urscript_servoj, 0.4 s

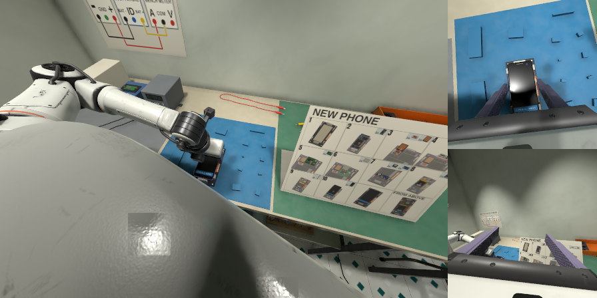R joints 10 46 65 137 -61 84 17, 314 -279 470, 69 72 -7, 67 -67 -31, 128. L joints 68 67 -92 140 -132 85 98, 355 270 43, 31 13 -94, 36 -93 -1, 81. Torso joints 386. Base. Head 35 53. Camera 130 42 523, 49 34 -80, 58 -82 0
servoj([0.1663, 0.8105, 1.1276, 2.3927, -1.0689, 1.4722, 0.2981]) # right
rq_move(0) # right
servoj([1.1785, 1.1662, -1.6014, 2.4401, -2.3087, 1.4888, 1.7021]) # left
rq_move(93) # left
set_torso([0.386])
set_base([0.000, 0.000, 0.0000])
set_head([0.6133, 0.9330])

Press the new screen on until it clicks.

servoj([1.1942, 1.1719, -1.5852, 2.4513, -2.2805, 1.5032, 1.6959]) # left
rq_move(97) # left
set_base([0.000, 0.000, -0.0004])
set_head([0.6108, 0.9323])
